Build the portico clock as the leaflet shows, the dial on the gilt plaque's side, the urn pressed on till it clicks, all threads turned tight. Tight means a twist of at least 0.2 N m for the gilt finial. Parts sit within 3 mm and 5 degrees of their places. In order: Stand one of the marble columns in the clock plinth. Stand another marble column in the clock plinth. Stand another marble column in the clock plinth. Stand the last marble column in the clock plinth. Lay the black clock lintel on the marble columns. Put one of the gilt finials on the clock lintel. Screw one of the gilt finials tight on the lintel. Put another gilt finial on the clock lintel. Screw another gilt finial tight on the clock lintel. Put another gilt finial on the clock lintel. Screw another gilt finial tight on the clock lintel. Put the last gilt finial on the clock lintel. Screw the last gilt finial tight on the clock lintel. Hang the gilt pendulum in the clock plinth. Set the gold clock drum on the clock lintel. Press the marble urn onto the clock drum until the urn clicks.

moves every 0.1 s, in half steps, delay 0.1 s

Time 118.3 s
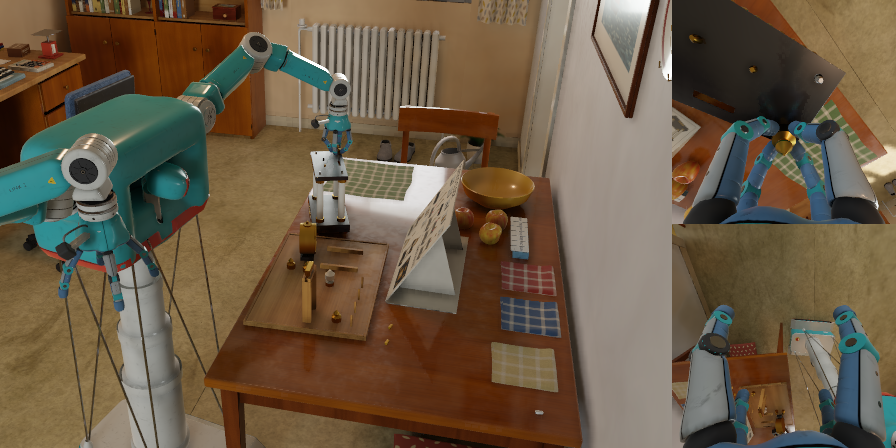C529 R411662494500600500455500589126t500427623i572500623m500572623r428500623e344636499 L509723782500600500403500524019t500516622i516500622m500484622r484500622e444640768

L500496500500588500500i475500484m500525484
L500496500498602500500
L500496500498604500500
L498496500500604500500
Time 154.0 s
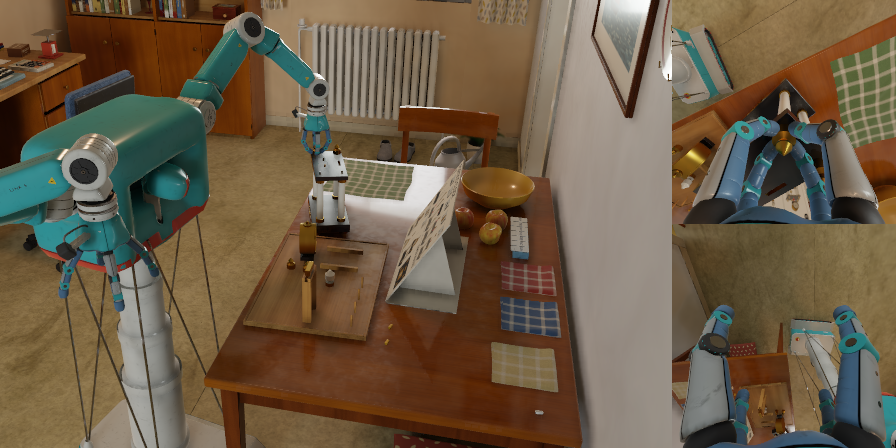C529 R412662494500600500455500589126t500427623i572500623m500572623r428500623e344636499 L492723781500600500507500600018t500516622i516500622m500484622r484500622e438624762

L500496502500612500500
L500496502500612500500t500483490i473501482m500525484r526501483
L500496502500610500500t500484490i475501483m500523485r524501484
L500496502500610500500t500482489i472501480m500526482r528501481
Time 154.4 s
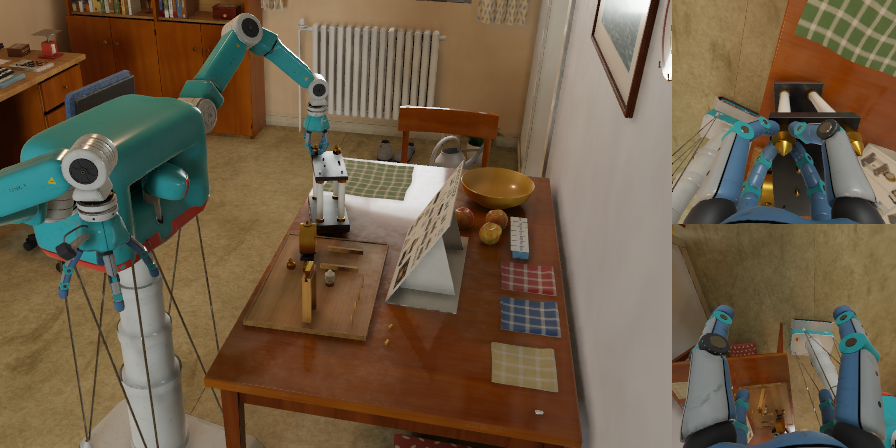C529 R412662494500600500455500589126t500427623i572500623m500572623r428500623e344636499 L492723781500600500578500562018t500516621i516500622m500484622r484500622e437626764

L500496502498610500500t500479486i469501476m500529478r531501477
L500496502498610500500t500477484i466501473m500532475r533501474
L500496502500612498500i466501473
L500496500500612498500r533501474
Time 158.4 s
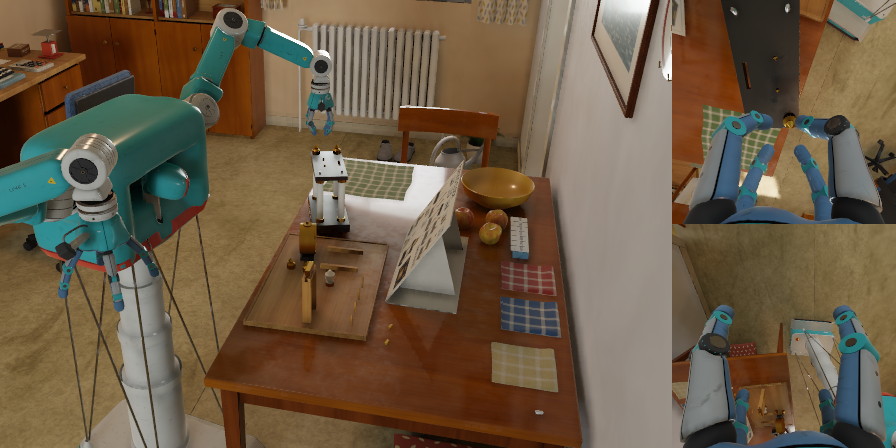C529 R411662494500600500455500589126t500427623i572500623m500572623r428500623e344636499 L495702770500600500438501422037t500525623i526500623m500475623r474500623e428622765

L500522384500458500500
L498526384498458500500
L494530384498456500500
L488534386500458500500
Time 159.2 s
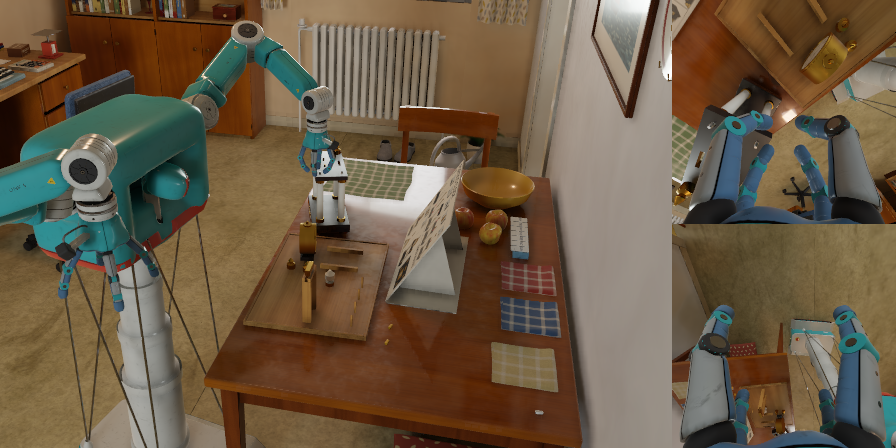C529 R411662494500600500455500589126t500427623i572500623m500572623r428500623e344636499 L492718721500600501490501401037t500525623i526500623m500475623r474500623e444636767

L468556399498468498500
L468556401500468500500e569610483
L468558401500470500500
L468560401500470500500
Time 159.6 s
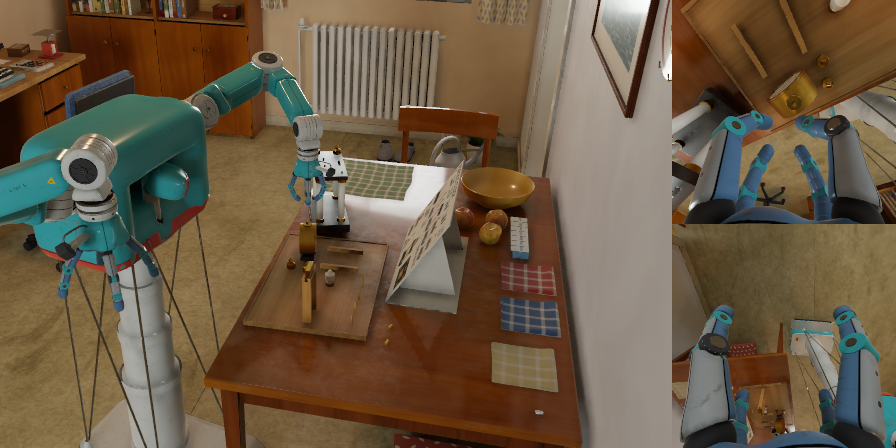C529 R412662494500600500455500589126t500427623i572500623m500572623r428500623e344636499 L486731699500600500512500401037t500525623i526500623m500475623r474500623e458660764

L465564407500468500500
L465570417500470500500
L466578443500480500500
L471582469500490498500
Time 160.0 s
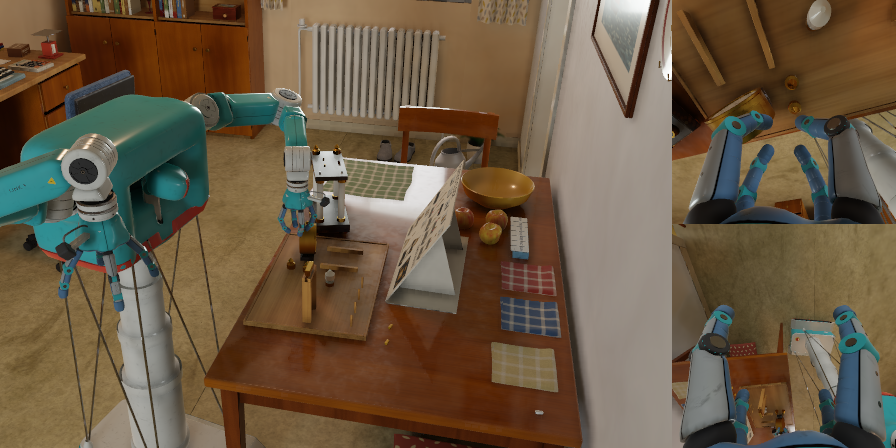C529 R412662494500600500455500589126t500427623i572500623m500572623r428500623e344636499 L479747682500600500532500405037t500525623i526500623m500475623r474500623e468683753

L478568489
L484548499
L492524502
hold
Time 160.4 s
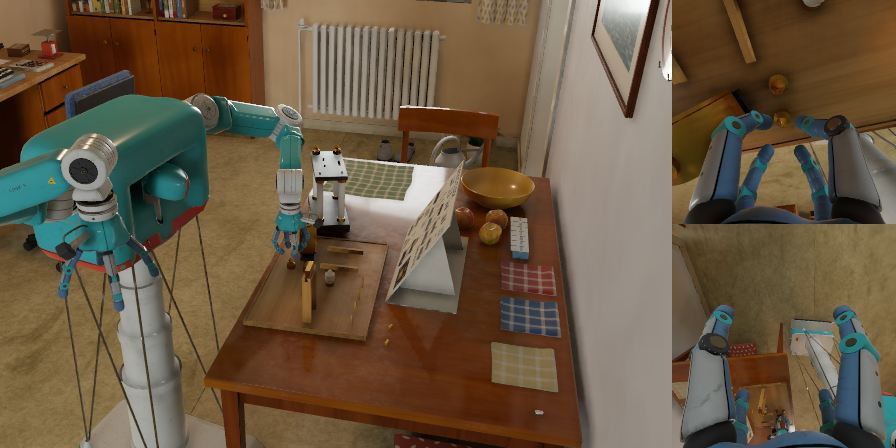C529 R412662494500600500455500589126t500427623i572500623m500572623r428500623e344636499 L475758680500600500533500406037t500525623i526500623m500475623r474500623e466691751

hold
hold
L498516502
L498534504498500502500
L498538504
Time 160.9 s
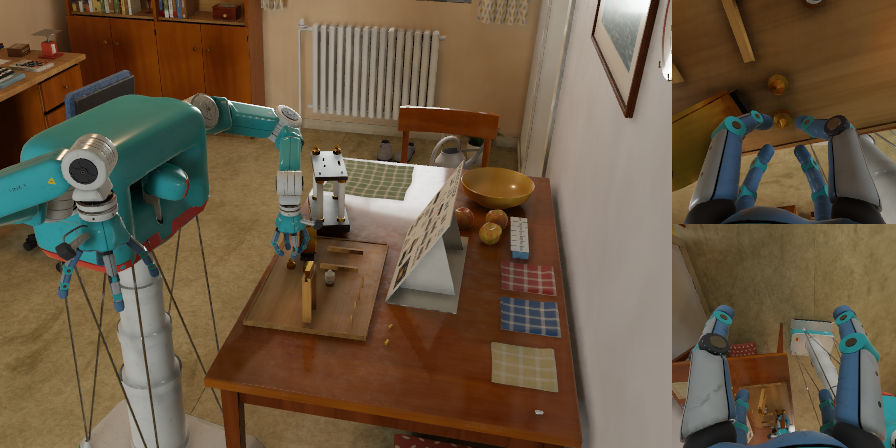C529 R412662494500600500455500589126t500427623i572500623m500572623r428500623e344636499 L475761681500600500533500406037t500525623i526500623m500475623r474500623e465692751

L498534504500500500500
L498532502
L500526500
L500514500
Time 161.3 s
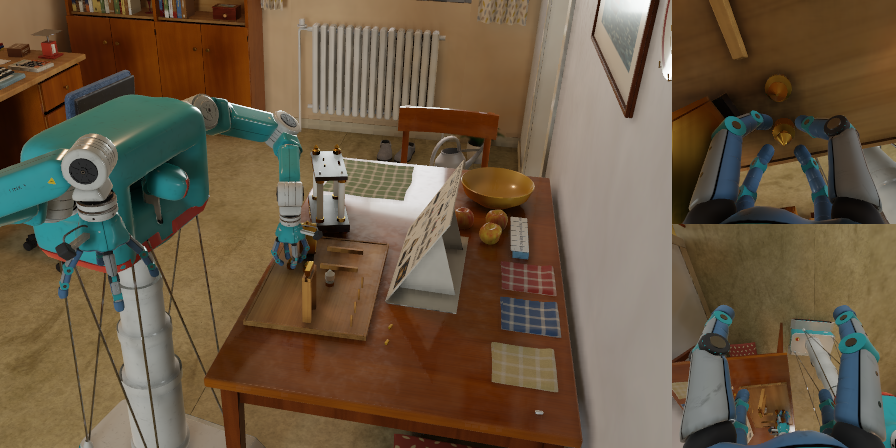C529 R412662494500600500455500589126t500427623i572500623m500572623r428500623e344636499 L475769681500600500533500406037t500525623i526500623m500475623r474500623e464696750

hold
hold
Lt500497500i496500500m500504500r503500500
Lt500489500i488500500m500512500r511500500
Lt500489500
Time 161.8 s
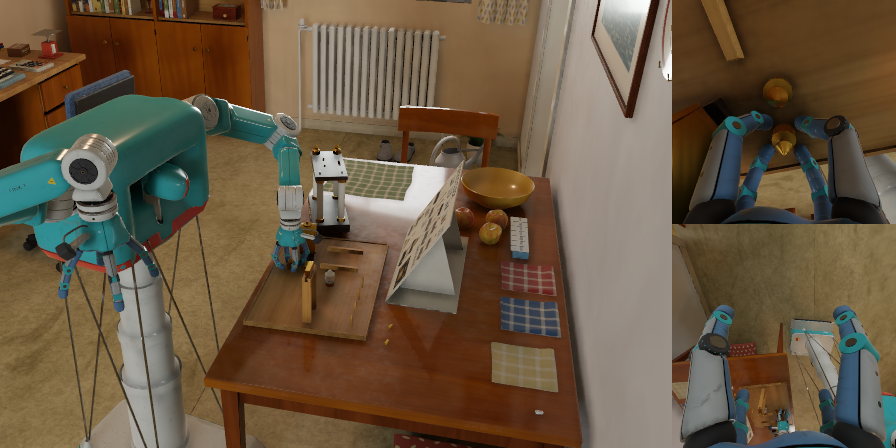C529 R412662494500600500455500589126t500427623i572500623m500572623r428500623e344636499 L475770681500600500533500406031t500522623i523500623m500478623r477500623e464696750

Lt500496500i496500500m500502500r504500500
Lt500497498i494500497m500507497r506500497
Lt500492495i487500492m500514492r512500493
Lt500487493i481500489m500520489r518500490
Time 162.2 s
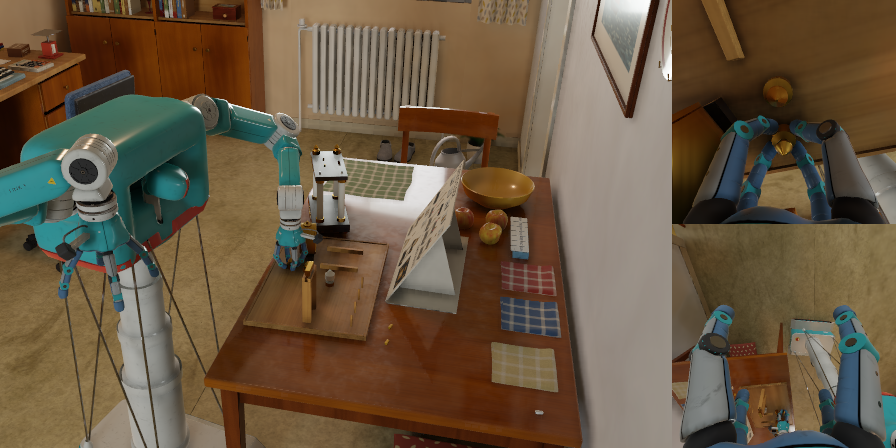C529 R412662494500600500455500589126t500427623i572500623m500572623r428500623e344636499 L475770681500600500533500406020t500517622i517500623m500483623r483500622e464697750

Lt500488494i483500491m500518490r516500492
hold
hold
L498468500
L498436502
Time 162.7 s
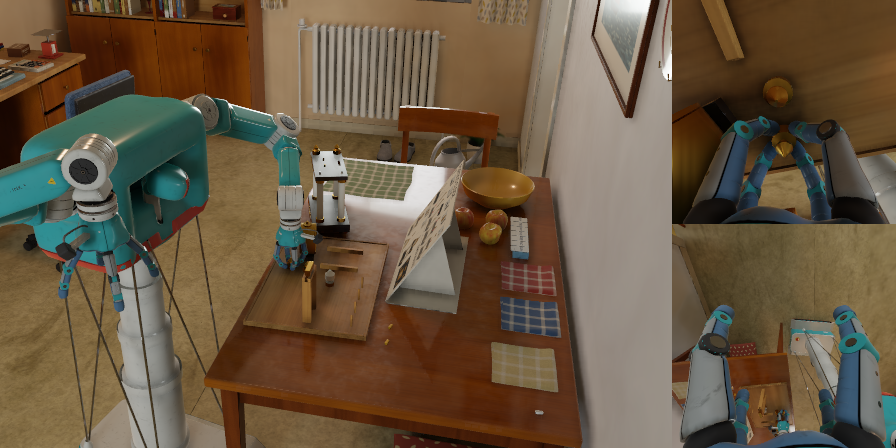C529 R412662494500600500455500589126t500427623i572500623m500572623r428500623e344636499 L475768681499600500533500406019t500516622i516500622m500484622r484500622e464695750

L502406504t500491495i486500493m500514492r512500494
L506388506500496500500t500492496i488500495m500513494r510500495
L513394520500472500500t500491495i486500493m500514492r512500494
L519412535500444500500t500489495i484500492m500516492r514500493
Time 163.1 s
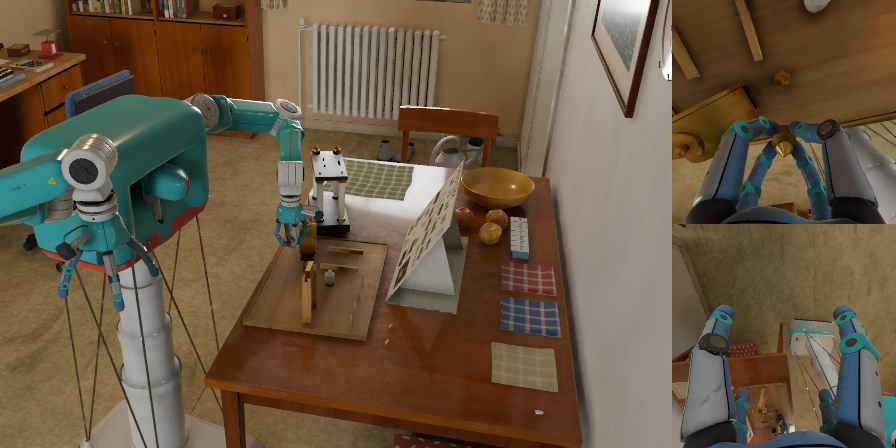C529 R412662494500600500455500589126t500427623i572500623m500572623r428500623e344636499 L477747683500600499541499409019t500516622i516500622m500484622r484500622e466683755

L530428551500418500500t500489494i483500491m500517491r515500492
L538438561502398502500e471424539
L543444566502388502500e467418535
L545446570502388500500
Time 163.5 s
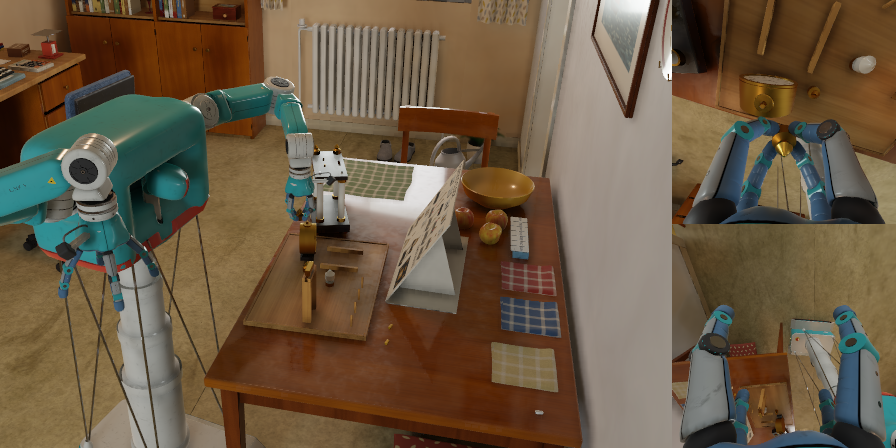C529 R412662494500600500455500589126t500427623i572500623m500572623r428500623e344636499 L484733696500600500591500458019t500516622i516500622m500484622r484500622e460666763

L545448572502388500500
L543452572502388500500
L543458570502388500500
L543462570500388500500
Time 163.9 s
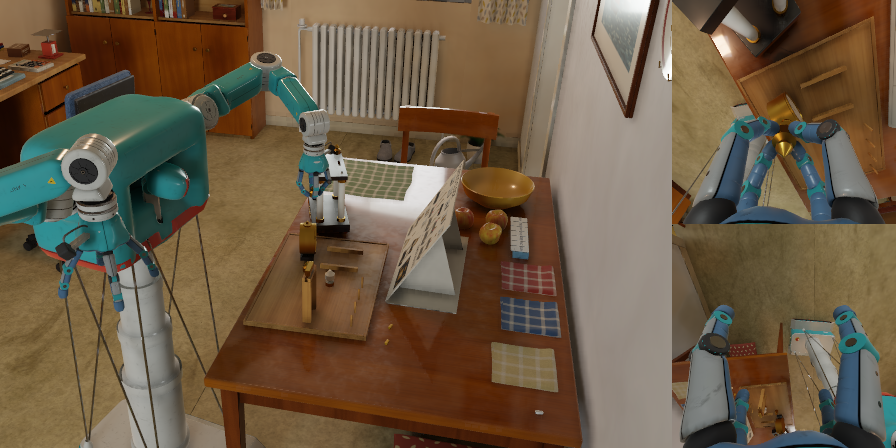C529 R411662494500600500455500589126t500427623i572500623m500572623r428500623e344636499 L493723711499600500592500539019t500516622i516500622m500484622r484500622e451651767

L543466568502388498500
L543470566502388498500
L543476568502388500500
L543478570502388500500
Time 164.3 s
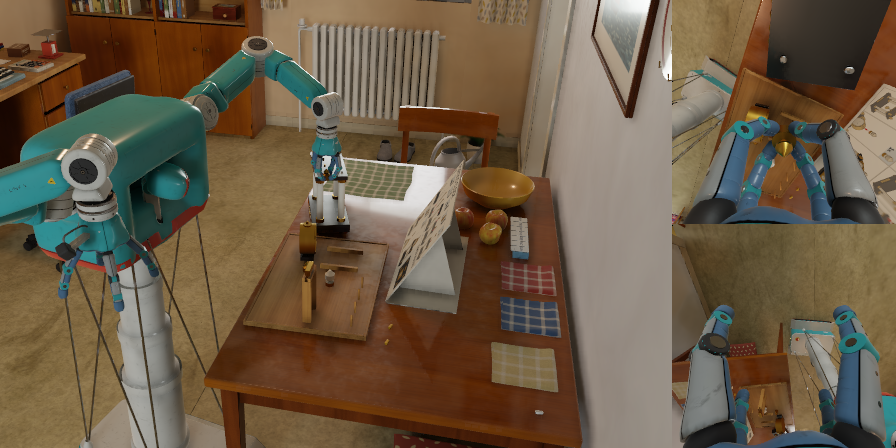C529 R411662494500600500455500589126t500427623i572500623m500572623r428500623e344636499 L502717726500600500533500594019t500516622i516500622m500484622r484500622e447642767

L543480568502390500500
L541482567502394500500
L532486555500410500500
L524488541500434498500
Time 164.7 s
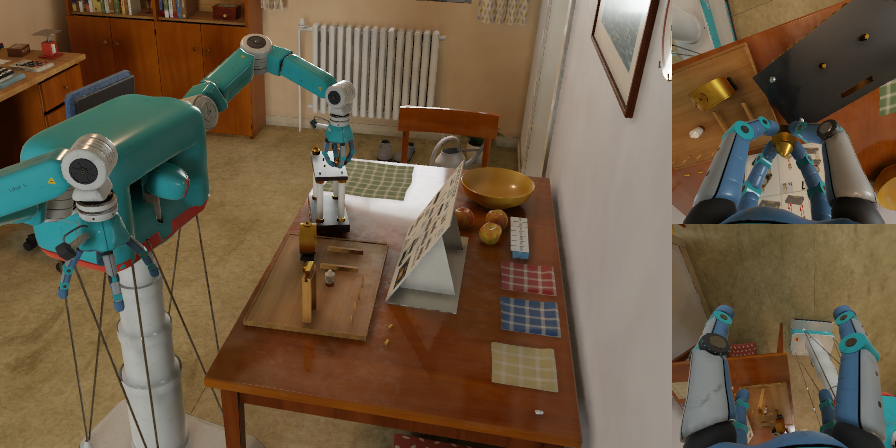C529 R412662494500600500455500589126t500427623i572500623m500572623r428500623e344636499 L511714740500600500458500591019t500516622i516500622m500484622r484500622e446642767

L511492522502466498500
L502494508502490500500
hold
L500498500500500500500
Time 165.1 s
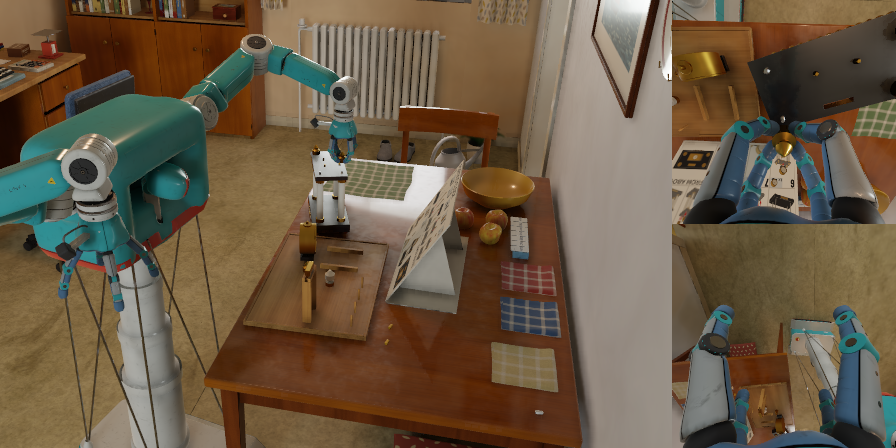C529 R412662494500600500455500589126t500427623i572500623m500572623r428500623e344636499 L512713743500600500445500583019t500516622i516500622m500484622r484500622e447642767

hold
L498500498500498500500
L498516498500486500500
L500534498500474498500
L500536498500476500500
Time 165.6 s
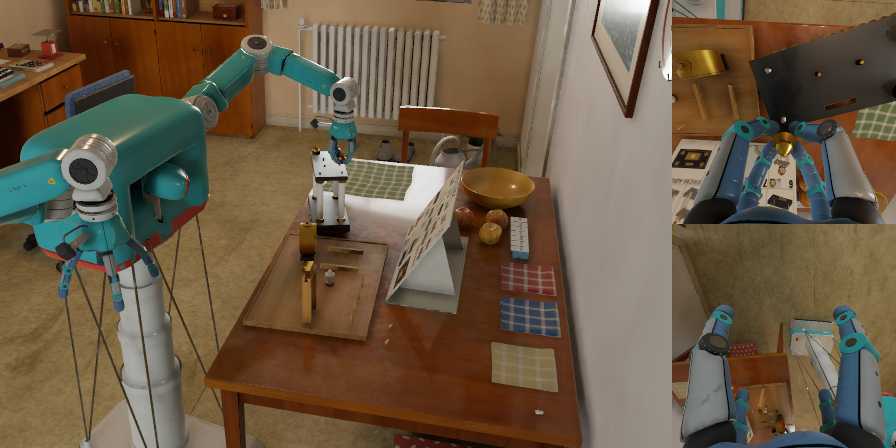C529 R411662494500600500455500589126t500427623i572500623m500572623r428500623e344636499 L512716742500600500439500579019t500516622i516500622m500484622r484500622e447644768

L500524500500486500500
L498516500
L498512500
L500506500
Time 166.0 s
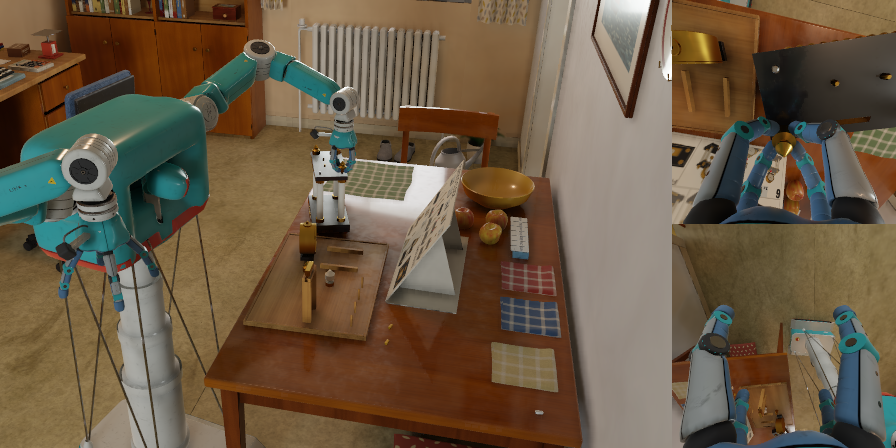C529 R412662494500600500455500589126t500427623i572500623m500572623r428500623e344636499 L512722742500600500432500573019t500516622i516500622m500484622r484500622e448646768

hold
Li483501491r514501493
hold
L500496500498506500500
L500498500498538500500
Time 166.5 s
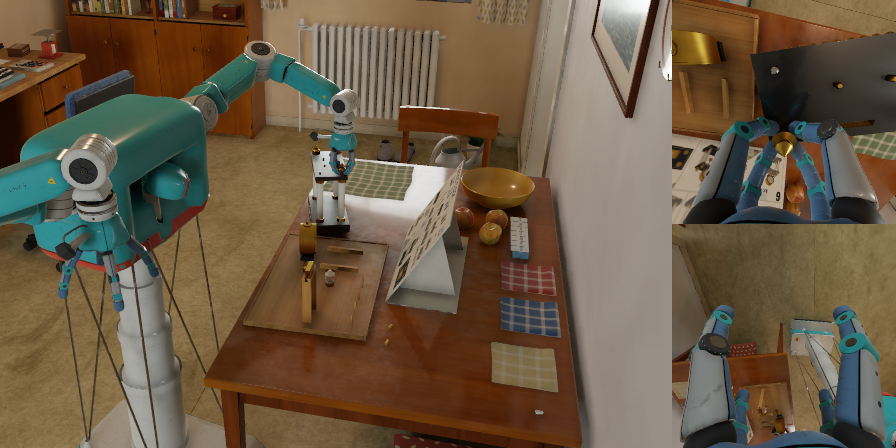C529 R411662494500600500455500589126t500427623i572500623m500572623r428500623e344636499 L512723742500600500432500573019t500516622i516500622m500484622r484500622e448647768

L500500500500574498500
L500500500500590498500
L500500500500594500500
L502502500500594500500
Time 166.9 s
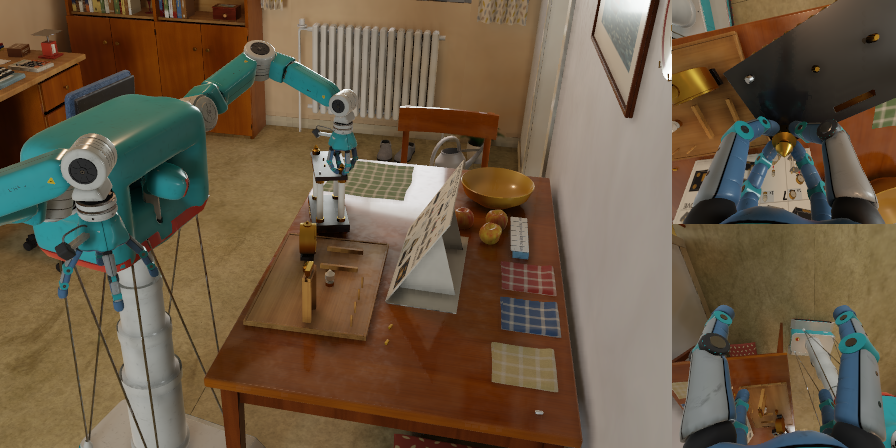C529 R411662494500600500455500589126t500427623i572500623m500572623r428500623e344636499 L512723742501600500478501598019t500516622i516500622m500484622r484500622e448646768

L502500498500594500500
L500500498500594500500i483501491r514501493
L502500498500594500500t500488494i483501491r514501493
L502500498498594500500i483501491r514501493
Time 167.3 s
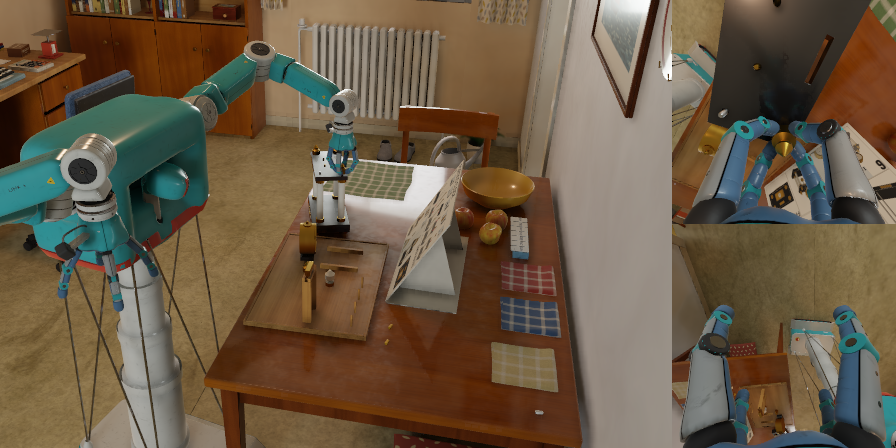C529 R411662494500600500455500589126t500427623i572500623m500572623r428500623e344636499 L512723742500600500546500589019t500516622i516500622m500484622r484500621e448647768

L500500498498594500500i483501491r514501493
L500500498500594500500i483501490r514501493
L500500498500594500500i483501491m501517491r514501493
L500500498498594500500i483501491m501517491r514502493
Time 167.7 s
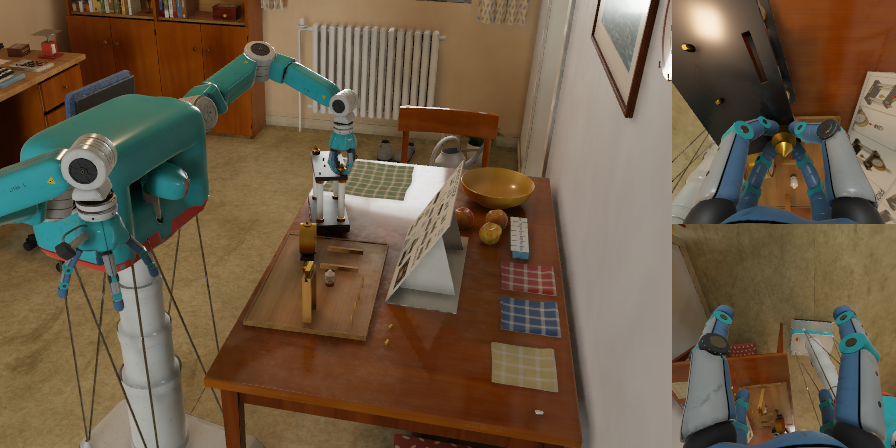C529 R411662494500600500455500589126t500427623i572500623m500572623r428500623e344636499 L512723742500600500592500539019t500516622i516500622m500484622r484500621e448647768

L500500498498594500500i483501491m501517491r514502493
L500498498500594500500i483502491m501517491r514502493
L500498498500594500500t500489494i483502491m501517491r514502493
L500500498498594500500i483502491m501517491r514502493
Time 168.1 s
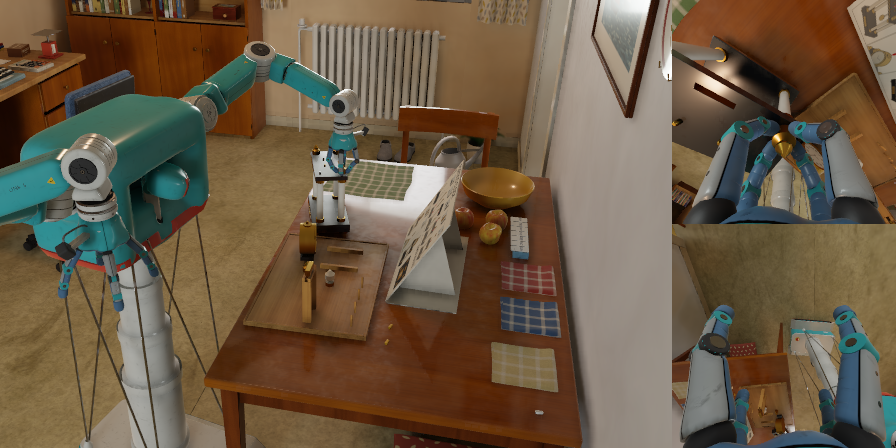C529 R411662494500600500455500589126t500427623i572500623m500572623r428500623e344636499 L512723742500600500596500471019t500516622i516500622m500484622r484500621e448647768

L500500498498594500500i483502491m501517491r514502494
L500500498498594500500i483502491m501517491r514502494
L500500498498594500500i483502491m501517491r514502493
L500500498498594500500i483502491m501517491r514502493
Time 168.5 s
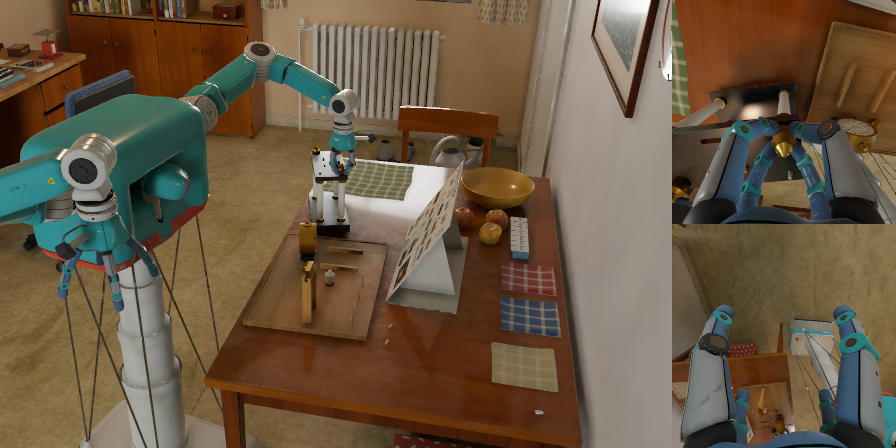C529 R411662494500600500455500589126t500427623i572500623m500572623r428500623e344636499 L512723742500600500554500416019t500516622i516500622m500484622r484500622e448647768

L500500498500594500500i483502491m501517491r514502493
L500500498500594500500i483502491m501517491r514502493
L500500498498594500500i484502491m501517491r515502493
L500500498498594500500i484502491m501517491r515502493
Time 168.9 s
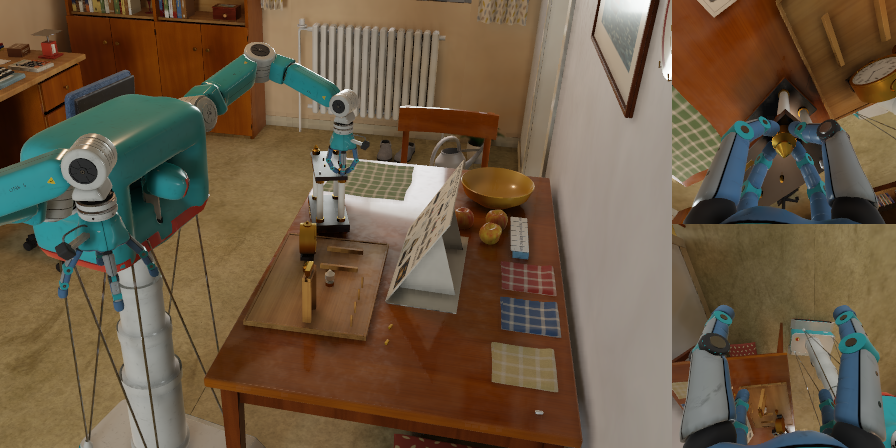C529 R411662494500600500455500589126t500427623i572500623m500572623r428500623e344636499 L512723742500600500488500401019t500516622i516500622m500484622r484500622e448648768

L500500498500594500500i484502491r515502492
L500500500500594500500i484502491r515502492
L500500500498594500500i484502491r515502492
L500500500498594500500i484502492m501517491r515502493
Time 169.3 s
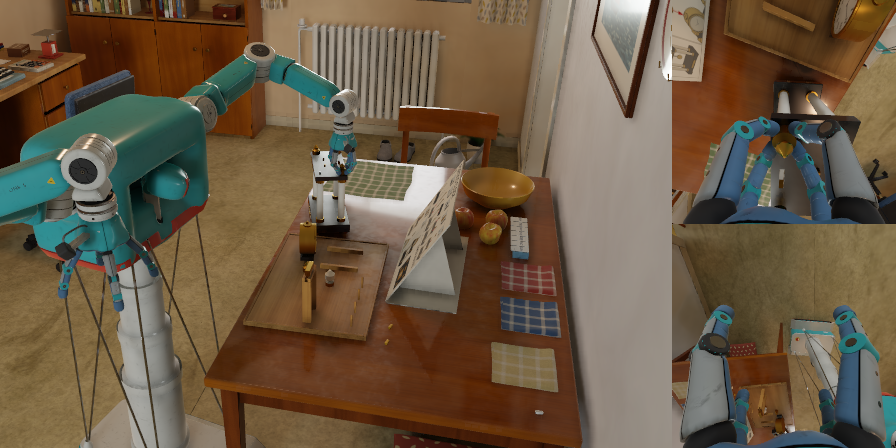C529 R411662494500600500455500589126t500427623i572500623m500572623r428500623e344636499 L512723742500600500427500432019t500516622i516500622m500484622r484500622e448648768

L500500500500594500500i484502492m501517491r515502493
L500500500500594500500i484502491m501517491r515502493
L500500500500592500500i484502491m501517491r515502493
L500500500500564500500i484502491m501517491r515502493
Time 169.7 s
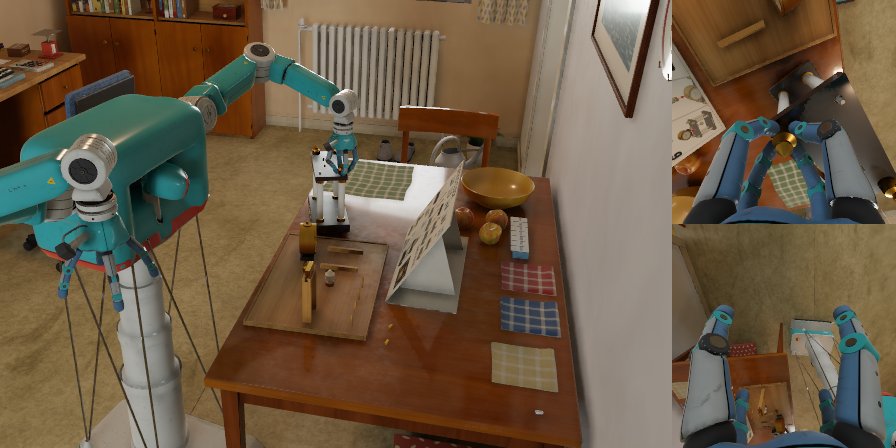C529 R411662494500600500455500589126t500427623i572500623m500572623r428500623e344636499 L512723742500600500400500494019t500516622i516500622m500484622r484500622e448648768

Li484502491r515502493
Li484502491r515502492
Li484502491r515502492
L500498500t500490495i486502493m500515493r513502494
Lt500496498i494501497m500506497r505501498
Lt500501500i501500500m500499500r499500500
Lt500502500i502500500m500498500r498500500
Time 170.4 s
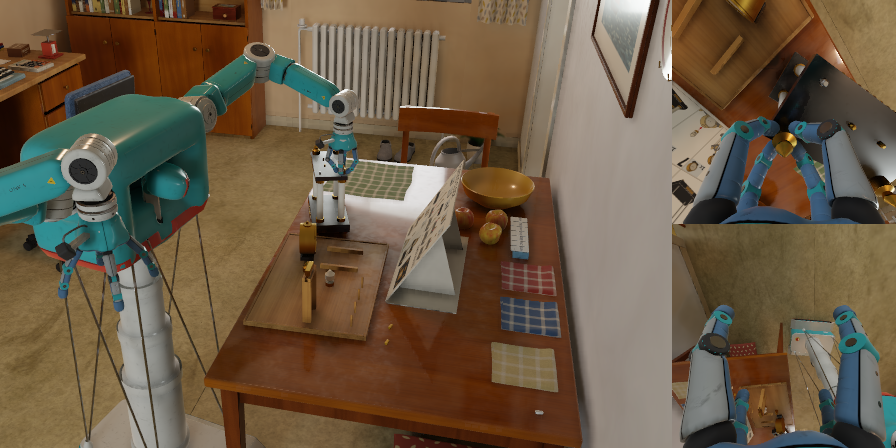C529 R411662494500600500455500589126t500427623i572500623m500572623r428500623e344636499 L512723742501600500401501513021t500518622i517500622m500483622r482500622e448648768

Lt500503500i503500500m500497500r497500500
Lt500504500i504500500m500496500r496500500
Lt500506500i506500500m500494500r494500500
Lt500505501i506500501m500494501r495500501
Lr496500501
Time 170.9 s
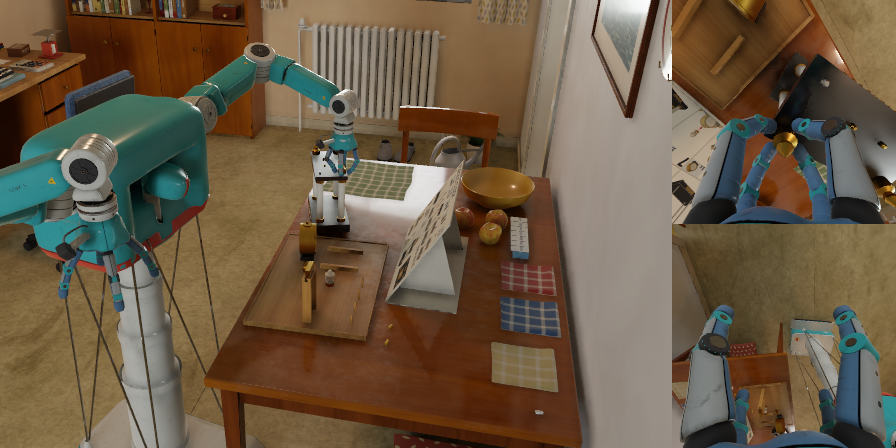C529 R412662494500600500455500589126t500427623i572500623m500572623r428500623e344636499 L513723742501600500401501513031t500523622i522500622m500478622r478500622e448648768

hold
L498498500500498500500m500498500
L498496500500462500500t500501500i501500500r499500500
L500494500500416500500
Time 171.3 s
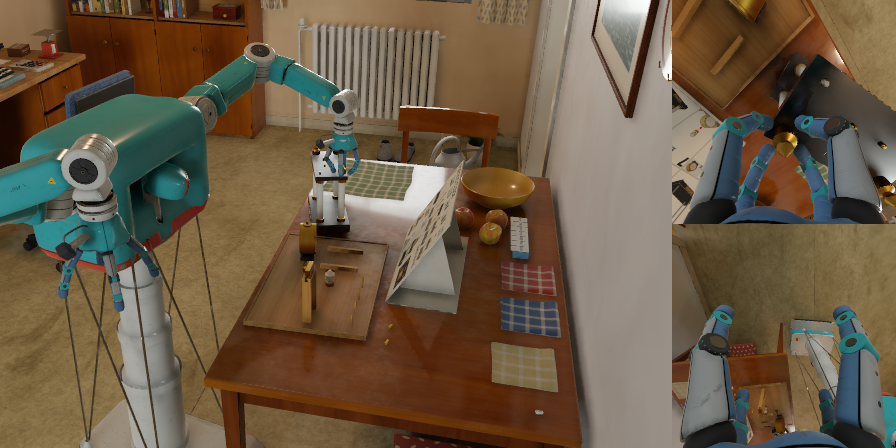C529 R412662494500600500455500589126t500427623i572500623m500572623r428500623e344636499 L512723742500600500400500510037t500525623i525500623m500475623r475500623e448648768

L500492500500392500500
L500492500500386502500
L498494500500384502500
L498496500500384500500
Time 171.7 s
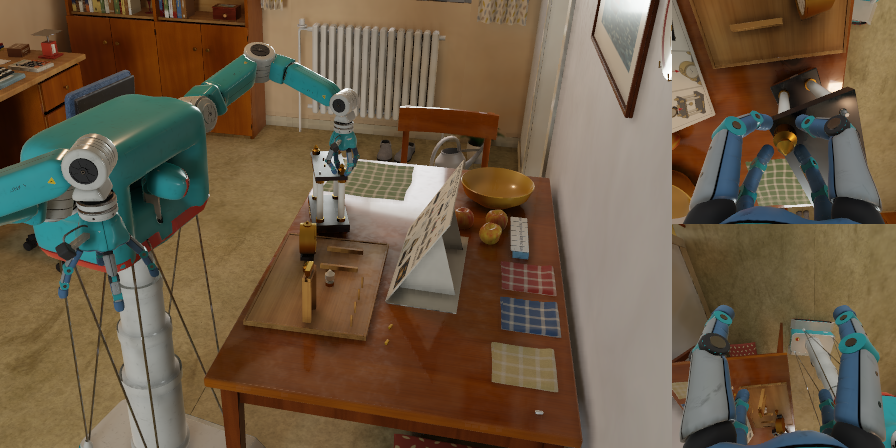C529 R412662494500600500455500589126t500427623i572500623m500572623r428500623e344636499 L513722742500600500423499436038t500526623i525500623m500474623r475500623e448648768

L500496500502384500500
L500496500502384500500
L498498500500384500500
L498496500500384500500
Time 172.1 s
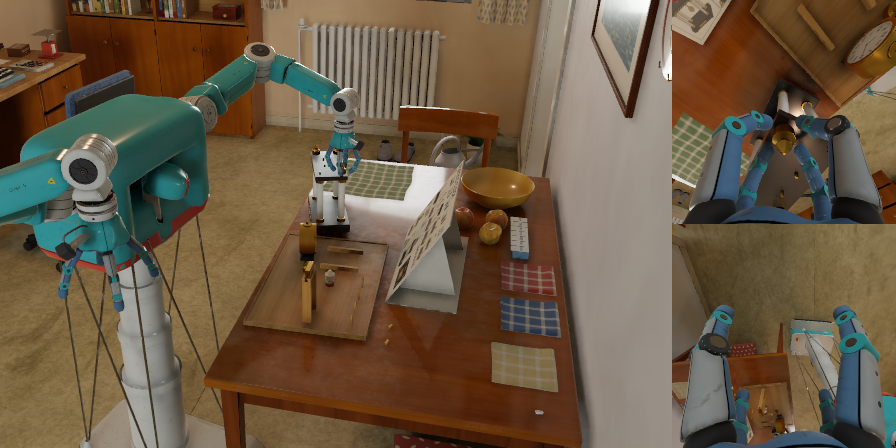C529 R412662494500600500455500589126t500427623i572500623m500572623r428500623e344636499 L513722742500600500498500400038t500526623i525500623m500474623r474500623e448647768

L498498500502384500500
L500498502502384500500
L500498500502384500500
L500496500502384500500
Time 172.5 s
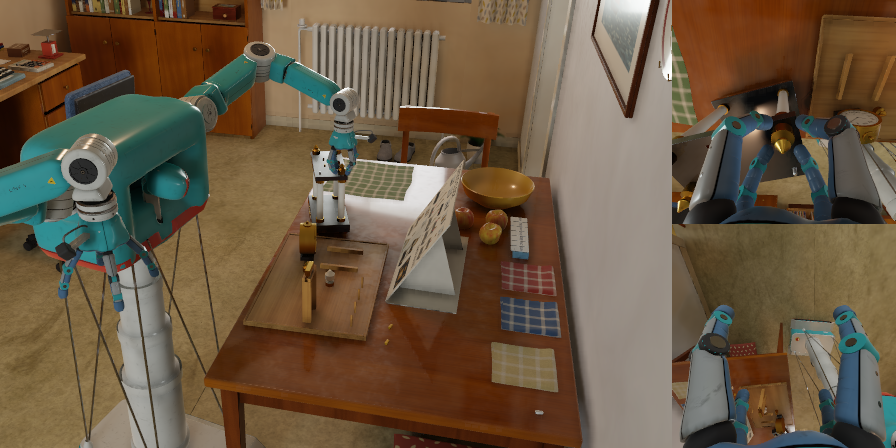C529 R412662494500600500455500589126t500427623i572500623m500572623r428500623e344636499 L513722742500600499575500433038t500526623i525500623m500474623r474500623e448647768

L498498500500384500500
L498498502500384500500
L498498502502384500500
L500498500502384500500
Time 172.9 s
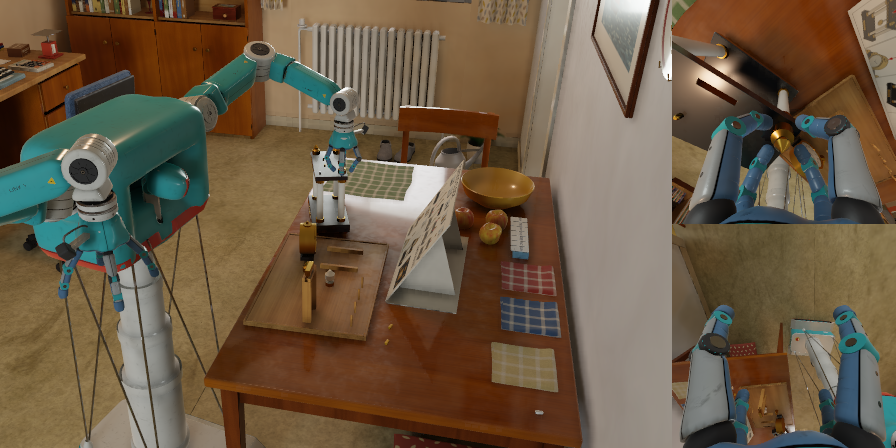C529 R412662494500600500455500589126t500427623i572500623m500572623r428500623e344636499 L513721742500600499599500513038t500526623i525500623m500474623r474500623e448647768

L500498500502384500500
L500498500500384500500
L498496500500384500500
L498496500500384502500
